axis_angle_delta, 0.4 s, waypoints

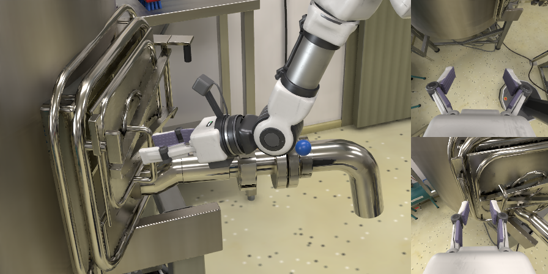R 714 -345 1106, 94 18 -29, 17 -98 -6, 44. L 545 269 1192, 54 -55 -64, -75 -66 -5, 96. Camera 161 429 1687, 44 -74 -51, -88 -48 -5

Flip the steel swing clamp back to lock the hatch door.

right position: 3.3 3.9 1.4; rotation: 0.02 -0.93 0.37 17.2
left position: 0.0 0.0 0.0; rotation: -0.27 -0.96 0.06 0.1
